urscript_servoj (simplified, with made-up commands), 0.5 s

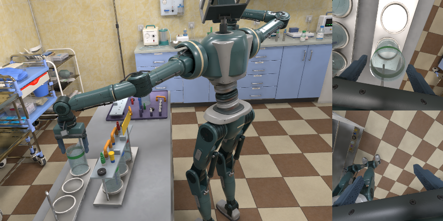R joints 30 108 -8 125 -63 99 -149, 281 -386 340, 0 0 -100, 0 -100 0, 110. L joints 99 105 -109 45 -84 81 -99, 125 800 132, 1 0 -100, 63 77 1, 88. Torso joints 486. Base. Camera -787 995 731, 71 -53 -46, -62 -78 -5
right: servoj([0.5251, 1.8924, -0.1412, 2.1886, -1.1053, 1.7232, -2.5956])
right: rq_move(0)
left: servoj([1.7213, 1.8332, -1.8969, 0.7937, -1.4612, 1.4071, -1.7280])
left: rq_move(52)
set_torso([0.486])
set_base([0.000, 0.000, 0.0000])

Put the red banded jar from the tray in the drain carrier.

right: servoj([0.5239, 1.8930, -0.1377, 2.1878, -1.1034, 1.7247, -2.5953])
left: servoj([1.6535, 1.8808, -1.6014, 1.1451, -1.6074, 1.5946, -1.4207])
set_base([0.000, 0.000, -0.0002])
